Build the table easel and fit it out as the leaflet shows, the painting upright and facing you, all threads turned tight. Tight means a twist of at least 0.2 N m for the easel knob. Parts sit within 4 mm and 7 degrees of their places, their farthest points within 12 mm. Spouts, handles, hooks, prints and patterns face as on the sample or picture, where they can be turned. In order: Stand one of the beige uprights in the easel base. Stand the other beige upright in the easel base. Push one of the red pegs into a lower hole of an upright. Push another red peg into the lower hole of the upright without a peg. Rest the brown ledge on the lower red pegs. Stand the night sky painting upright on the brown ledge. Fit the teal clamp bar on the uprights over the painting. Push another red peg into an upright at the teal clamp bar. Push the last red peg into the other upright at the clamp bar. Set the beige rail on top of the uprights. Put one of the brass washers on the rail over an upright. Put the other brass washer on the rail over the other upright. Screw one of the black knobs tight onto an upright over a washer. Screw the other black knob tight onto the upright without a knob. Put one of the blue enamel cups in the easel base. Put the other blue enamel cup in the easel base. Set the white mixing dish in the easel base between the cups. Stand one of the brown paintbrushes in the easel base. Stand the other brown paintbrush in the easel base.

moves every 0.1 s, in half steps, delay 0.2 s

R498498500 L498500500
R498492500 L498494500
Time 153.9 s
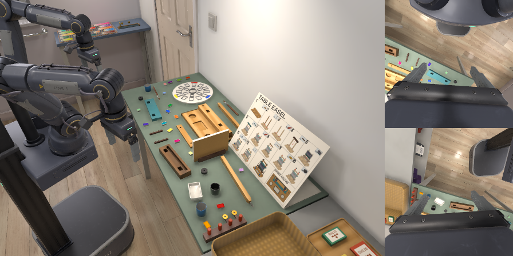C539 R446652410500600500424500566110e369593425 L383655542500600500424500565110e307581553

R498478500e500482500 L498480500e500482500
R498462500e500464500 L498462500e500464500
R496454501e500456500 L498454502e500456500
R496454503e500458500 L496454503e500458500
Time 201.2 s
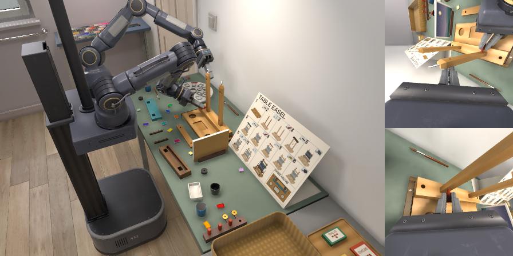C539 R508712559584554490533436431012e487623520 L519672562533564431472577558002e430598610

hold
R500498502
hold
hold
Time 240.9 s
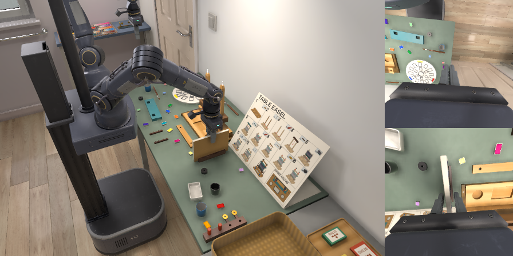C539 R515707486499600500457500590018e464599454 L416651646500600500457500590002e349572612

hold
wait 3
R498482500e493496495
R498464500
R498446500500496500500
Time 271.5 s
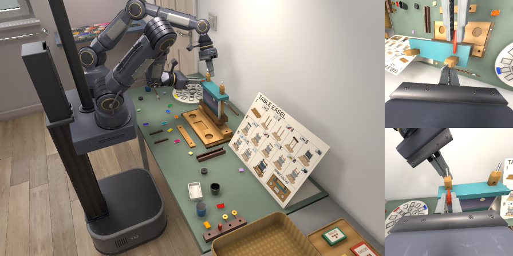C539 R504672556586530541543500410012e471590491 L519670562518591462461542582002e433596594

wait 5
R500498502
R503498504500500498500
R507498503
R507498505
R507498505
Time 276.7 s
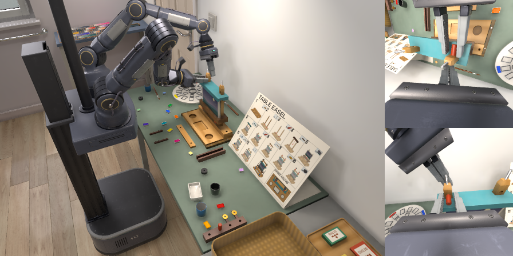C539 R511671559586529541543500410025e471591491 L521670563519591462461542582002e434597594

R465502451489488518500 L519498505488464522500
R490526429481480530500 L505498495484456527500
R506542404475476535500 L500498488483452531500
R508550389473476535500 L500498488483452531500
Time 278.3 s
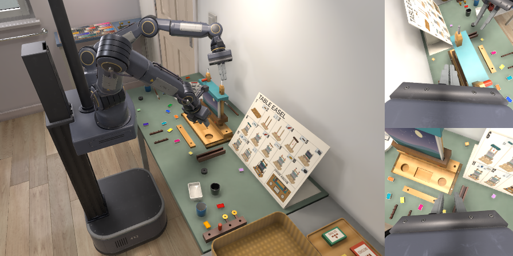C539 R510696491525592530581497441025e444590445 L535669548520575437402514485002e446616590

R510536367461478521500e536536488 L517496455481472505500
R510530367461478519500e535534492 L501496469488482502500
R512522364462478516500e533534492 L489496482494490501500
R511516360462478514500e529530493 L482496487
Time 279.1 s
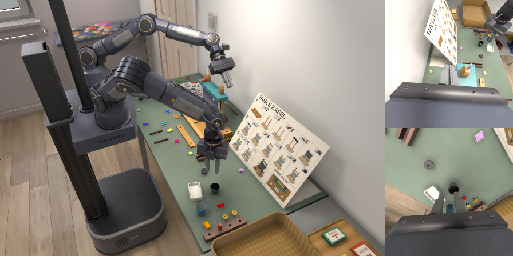C539 R516708433496598481596498472025e455604440 L538669533534564431410501457002e443610587

R513494370466480506500e519528493 L486498498
R513492384468482505500e517528493 L490498500
R509494409476486504500
R507496442484490503500
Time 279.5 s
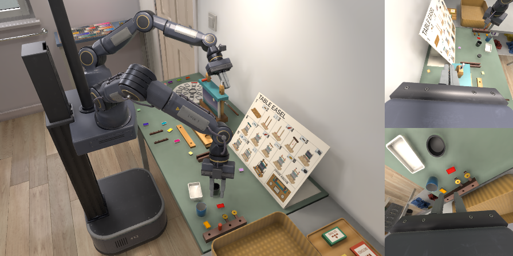C539 R518708407495591460599499484025e458608439 L535669532534564431410501457002e441608587

R503496469490494502500
R502496488
R499496492
R497498496498500498500
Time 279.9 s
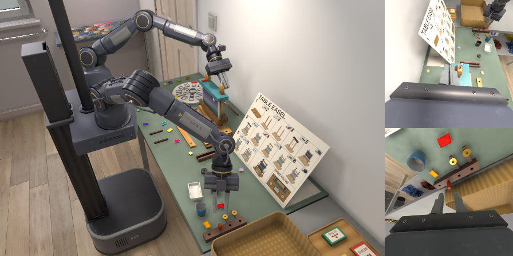C539 R520708393495586448600500492025e460612438 L535669532534564431410501457002e441608588

hold
hold
hold
hold
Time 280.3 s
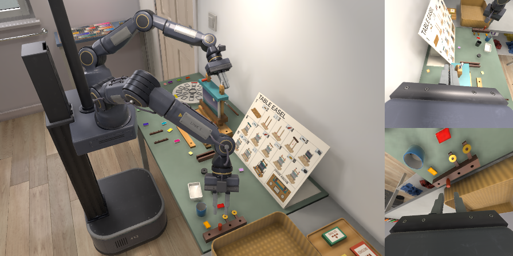C539 R520707392496585447600500492025e460612438 L535669532534564431410501457002e441608588

hold
R498496502 L496496501
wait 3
R498510498
R497522496
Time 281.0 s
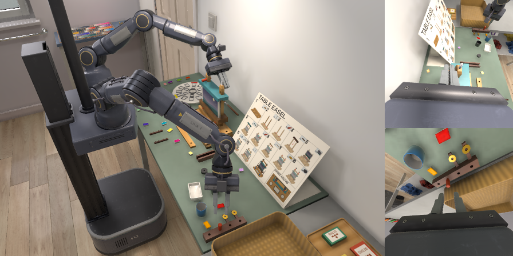C539 R520707392496585447600500492025e460612438 L535669532534564431410501457002e441608588

R495538495
R495546493
R494546491
R497538492e510536488
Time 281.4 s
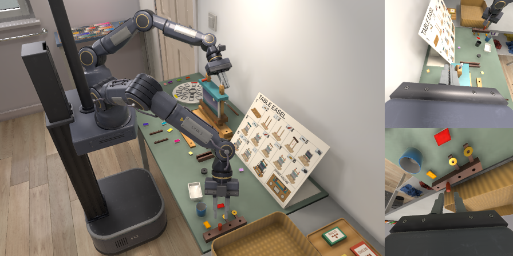C539 R520714391496585447600500492025e461615437 L535669532534564431410501457002e441608587

R497528494500500500500
R497518496
R498506498
hold
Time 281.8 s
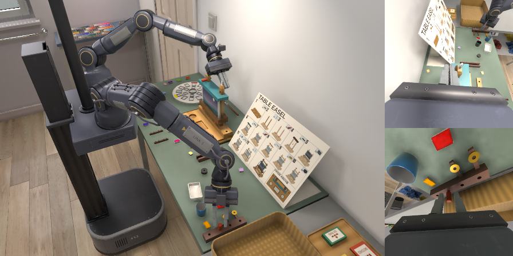C539 R520722389496585447600500492025e463621435 L535669532534564431410501457002e441608588

hold
R498498502500500500475
L496498501
hold
hold
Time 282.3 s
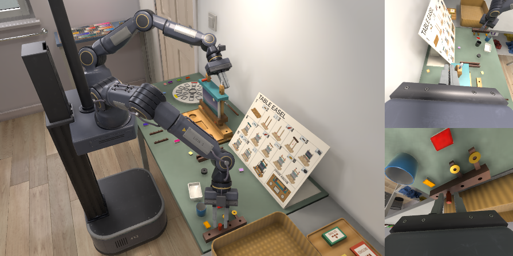C539 R520722389496585447600500492025e463622435 L535669532534564431410501457002e441608588

hold
hold
hold
hold
R496482501
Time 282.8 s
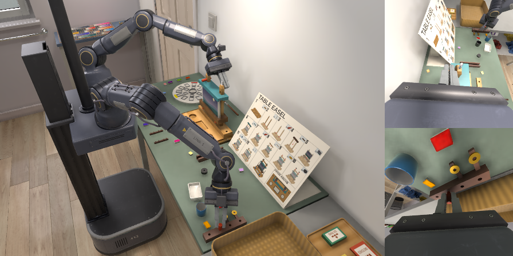C539 R520722389496585447600500492012e464622435 L535669532534564431410501457002e441607588

R496464501
R497448509502502500500
R495442521506504497500
R492448552517510493500
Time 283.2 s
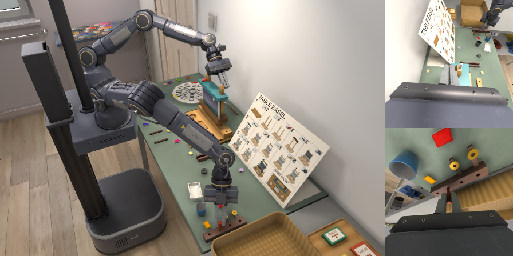C539 R520718389496585447600500492012e463620435 L535669532534564431410501457002e441607588

R488460583527518491500e472460503
R486466612535524488500e468460503
R487468626540526485500e466458506
R486466634542528485500e464458506
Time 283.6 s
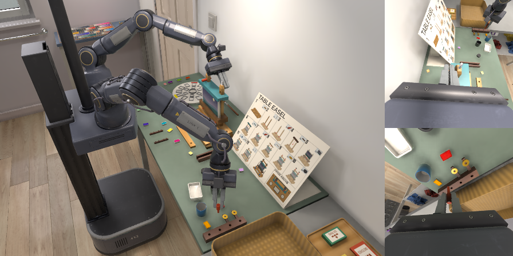C539 R518707406496593464598496480012e456608437 L535669532534564431410501457002e441607588

R486464634542528485500e463462506
R486464636544528483500
R488462634544528483500
R489460638541528481500
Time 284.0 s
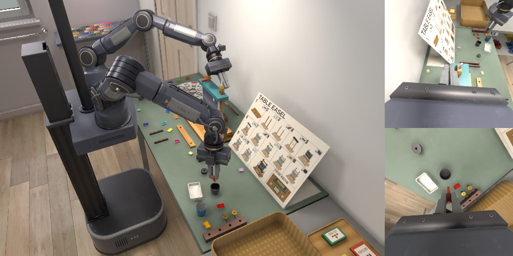C539 R516701430502599489592494462012e450601439 L535669532534564431410501457002e441607588

R490460635539528477500e458462515
R492460635538528473500e454464516
R493460629536528472500e459464519
R493456631536528470500e460464525
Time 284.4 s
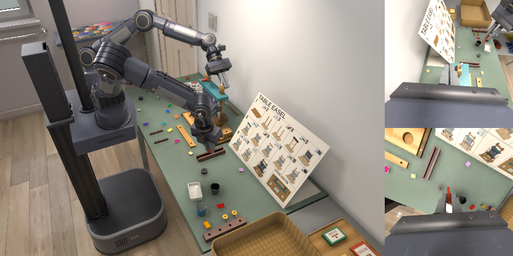C539 R513692462520596519580495441012e438589443 L535669532534564431410501457002e441608587

R493456629533526468500e466470526
R493456627531528466500e474476525
R495456627529528465500
R494454625529528465500
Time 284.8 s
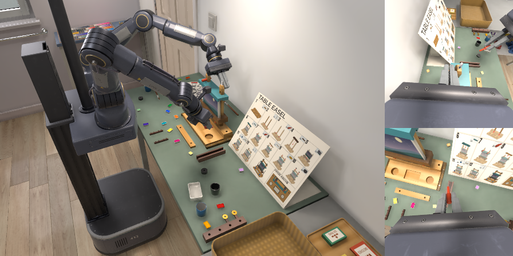C539 R512684486543584533567495426012e432583448 L535669532534564431410501457002e441608587

R494454623529526465500
R495460604525522469500
R500466585520520474500
R514478562513514484500
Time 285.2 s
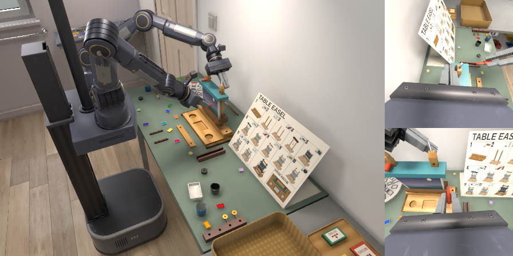C539 R511674514570561537548497412012e434579456 L535669532534564431410501457002e441608587

R527490540507506493500
R528494524
R519496515500500498500
R510498509
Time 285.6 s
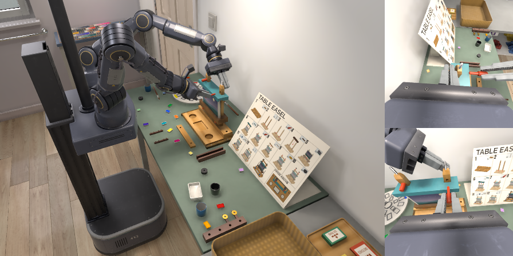C539 R516672524577553536542500409012e445584456 L535669532534564431410501457002e441608587

R507496505
R502496502
R500498500
hold
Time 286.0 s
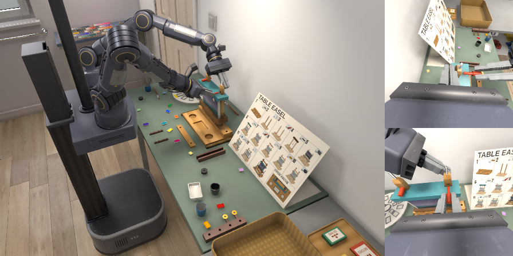C539 R518672525577553536542500409012e447584456 L535669532534564431410501457002e441608587

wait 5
R498498502
R501498506
R505498507500502500500
R507498507
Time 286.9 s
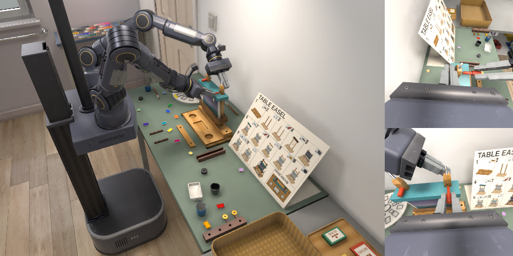C539 R518672525577553536542499409012e447585456 L535669532534564431410501457002e441608587

R507498505
R505498505
R505498505
R507498505
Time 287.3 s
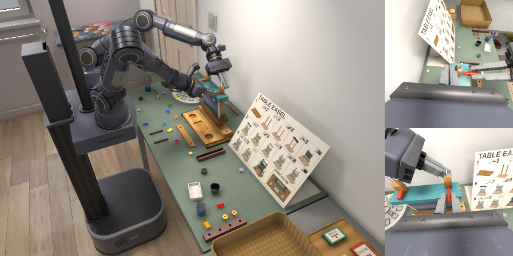C539 R520672526577553535541500409012e449585457 L535669532534564431410501457002e441608587

R507498505
R509498507
R509498507
R507498507
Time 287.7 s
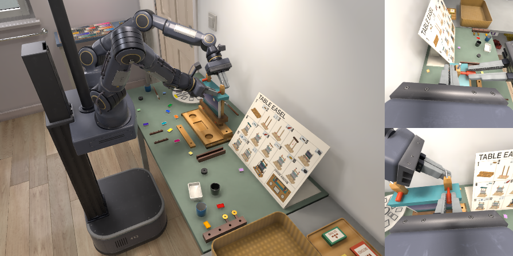C539 R522672527577553535542500409012e450586457 L535669532534564431410501457002e441608587

R507498505
R507498505
R507498505
R507498505
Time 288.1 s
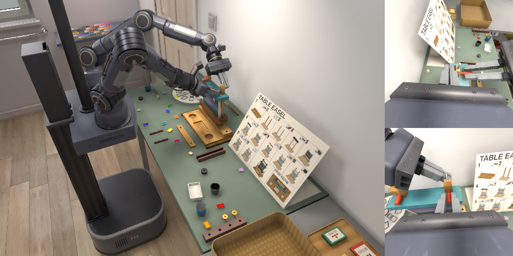C539 R524672528577553535541500409012e452587457 L535669532534564431410501457002e441608587

R509498505
R509498507
R507498507
R507498505
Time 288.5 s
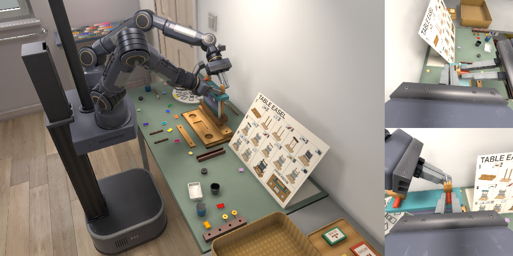C539 R526672529577553535542500409012e454588458 L535669532534564431410501457002e441608587

R507498505
R507498505
hold
hold
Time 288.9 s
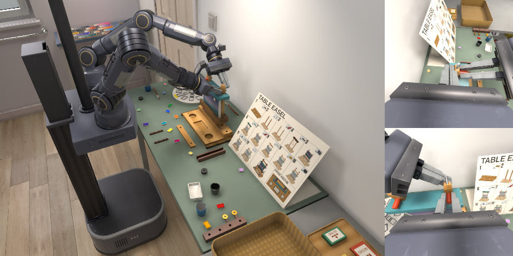C539 R527672530577554535542500409012e454588458 L535669532535564432410502456001e441608587

hold
R502498502
R500498500502500498513
hold
R500498502
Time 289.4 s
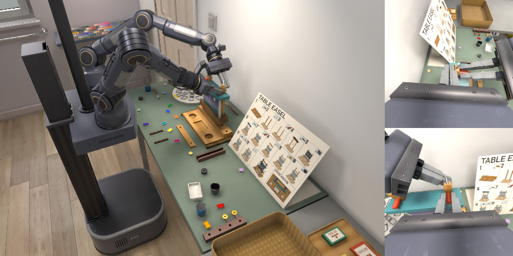C539 R527672530577554535542500409012e454587458 L535669532535564432410502456001e441608587

hold
hold
hold
hold
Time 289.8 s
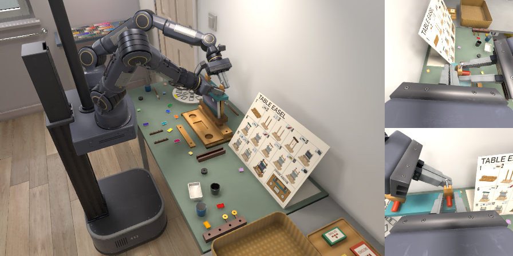C539 R528672530577553535542500409025e455588458 L535669532534564431410501457002e441608587

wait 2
R485490494 L512498508
R472480488500500500518 L523494516
R457474485498498500500 L515480532502502502500
R449478484494492503500 L497460543507502503500
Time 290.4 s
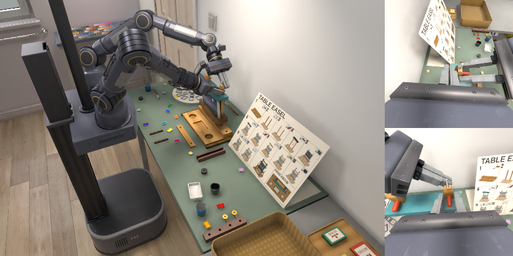C539 R527671529577553535542500409025e453587458 L536668532534564431410501457002e442609587

R448502490488476510500 L468440552511504504500
R451532496483462517500 L441428559515504506500
R455552499477454522500 L420436570517506507500
R456558501476450524500 L410452578519506507500
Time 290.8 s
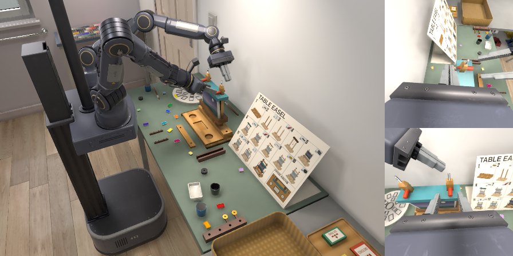C539 R516669526570559540552497415043e440579459 L534659542530569434409501459002e438602590

R456556503473448523500 L403470587519506507500
R455556499473448521500 L397484588519506507500
R455556497473448519500 L397494590519506507500
R455558495470450517500 L399500588519506507500
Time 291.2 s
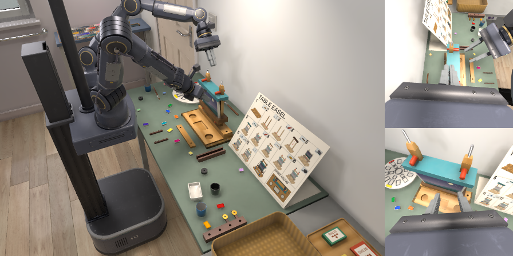C539 R508680526546574548577494436043e442579461 L518651556526578442408502462002e426589595

R457556495468450513500 L399502588519506507500
R456558493465450512500 L396502592519506507500
R460556492466452506500 L397502590519506505500
R462554492466450504500 L399504590519508505500
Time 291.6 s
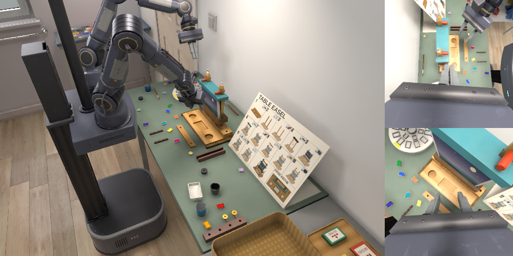C539 R498694525515590541597495476043e453581470 L494650577519587454406503466002e405576603

R464554490465448500500 L398504592519506507500
R466552489465450500500e540514560 L398504592519506507500
R468548491467454499500e537516563 L395502590519506507500
R472542492471460499500e531514564 L395502590519506507500
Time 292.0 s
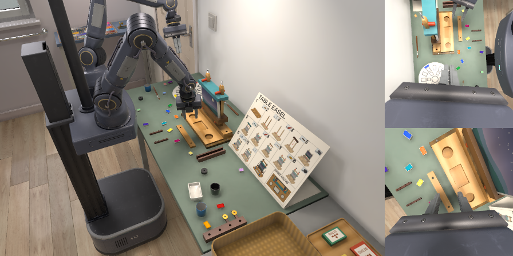C539 R492705523503597523599495509043e459583478 L476651593515592464405504470002e393572607

R479528495479470497500 L397502590519506507500
R487516496488482498500 L397502590519506507500
R493508497494492501500 L399502590519506507500
R496504499498496500500 L397500590519506507500
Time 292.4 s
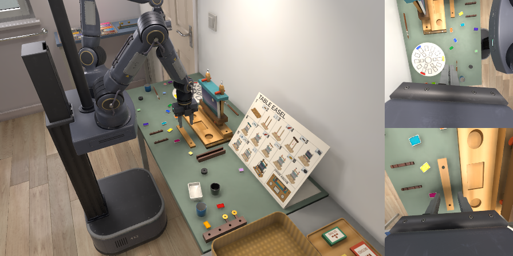C539 R486714522500600503592499538043e465585491 L455651612510597476403503474002e376570610

L401500589519506505500
L405500587519506505500
R498500498 L415502575517506505500
L431500560515504506500
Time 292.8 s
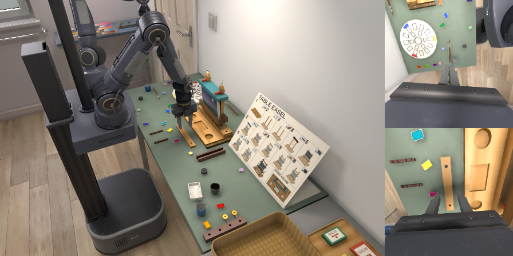C539 R486715522500600500591500542043e466586493 L433652631505599489402503479002e360570613

L452500542511502504500
L470500525
L484500513502502502500
L491498506
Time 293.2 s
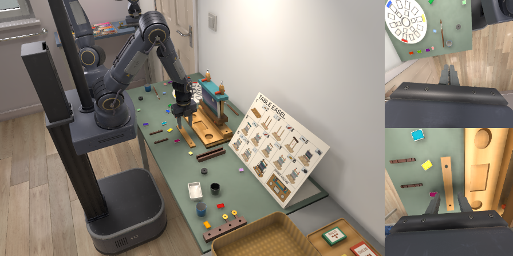C539 R485715521500600500591500542043e466586493 L418652645502600499402502482002e349572612

L496498501502500500500
hold
hold
hold
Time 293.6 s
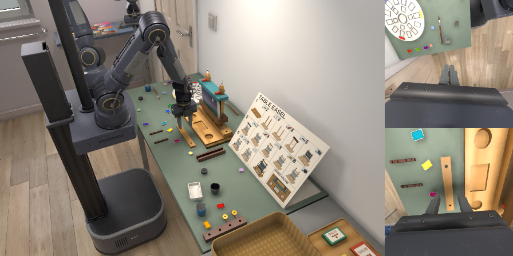C539 R485715521500600500591500542043e466586493 L416652647501600500402501482002e348572612

hold
hold
R500500498 L499500496
L501500496
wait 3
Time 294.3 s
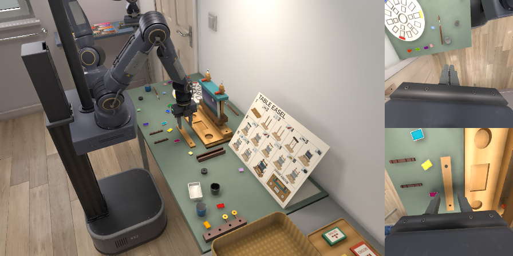C539 R486715521500600500591500542043e466586493 L417652646501600500402501482002e348572612

R498510498498500500500
R498524498
R496540499
R496550499
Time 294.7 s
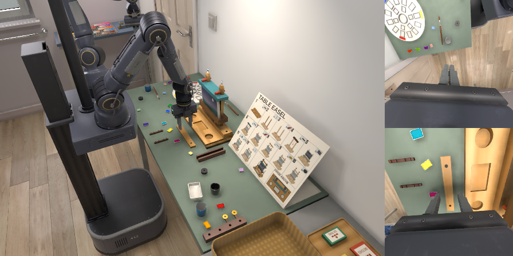C539 R485717521500600500591500542043e467586494 L417652646501600500402501482002e349572612

R498550498 L498498498
R500542498
R500528500
R498520500
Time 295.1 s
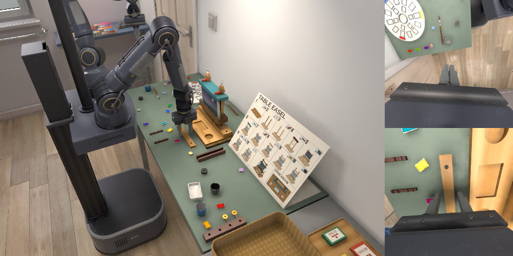C539 R485728521500600499591501542043e474594502 L417652646501600500402501482002e348572612

hold
hold
hold
R498500498500498500469
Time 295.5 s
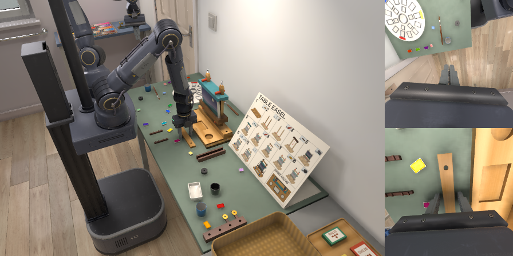C539 R485731521500600500591500542043e476596505 L417652646501600500402501482002e348572612

hold
R498500498500500500500
hold
hold
hold
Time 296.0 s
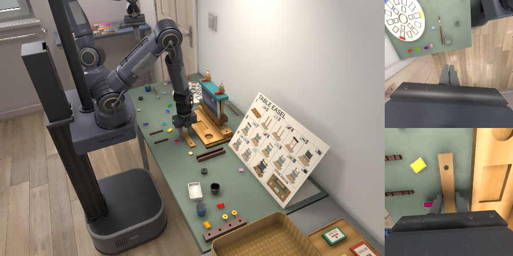C539 R485731521500600500590500543026e476596505 L417652646501600500402501482002e348572612

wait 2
R500482500
R500464500
R502446502
R507432505e465462447
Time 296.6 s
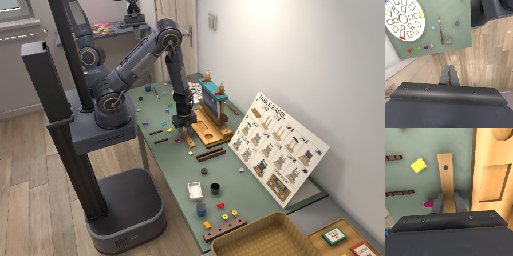C539 R485728521500600500590500543026e474593502 L417652646501600500402501482002e348572612

R516412510e455456439
R523396514e444454442
R527386518
R530378519
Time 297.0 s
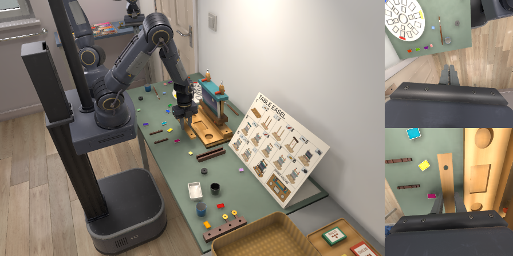C539 R488712523500600500591500542026e464584491 L417652646501600500402501482002e348572612

R527378518
R528376520
R530376519
R532376521
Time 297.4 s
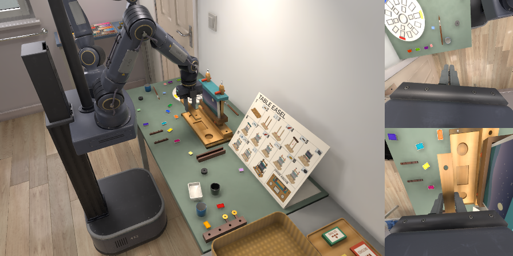C539 R494687527500600500591500542026e451577484 L417652646501600500402501482002e348572612

R537378524
R543388529500498500500
R559402539
R573426547
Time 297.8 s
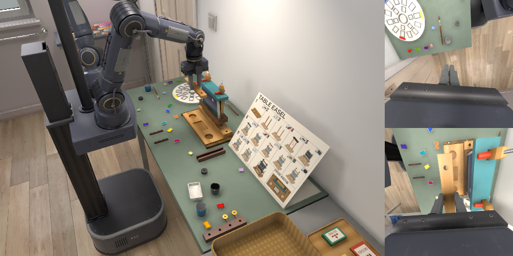C539 R500664531500600500590500543026e447575483 L417652646501600500402501482002e349572612

R578462552e565532548
R571496547
R550522530
R525534516
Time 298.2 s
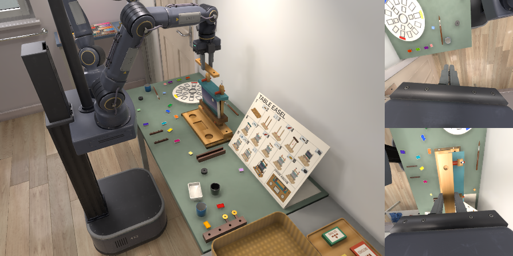C539 R516648542499600500590501543026e459580493 L417652646501600500402501482002e348572612

R509534505
R502526500
R500516498
R498510498
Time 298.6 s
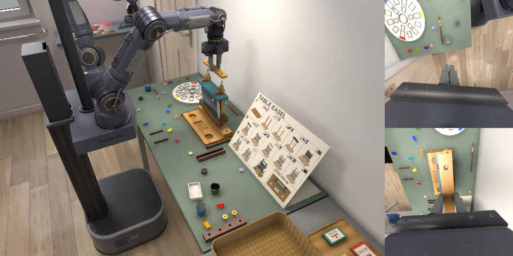C539 R522653546500600500590500543026e462583496 L417652646501600500402501482002e348572612

R498506498
hold
hold
hold
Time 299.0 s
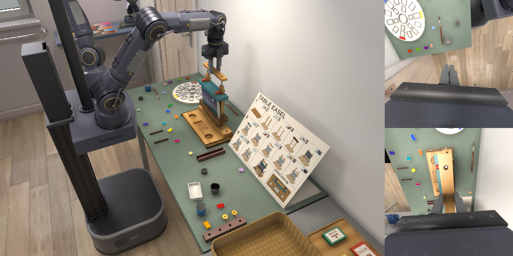C539 R522656546500600500590500543026e463583496 L417652646501600500402501482002e348572612

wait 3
R498500498
R498504498
R498508498
R498510498
R498510498
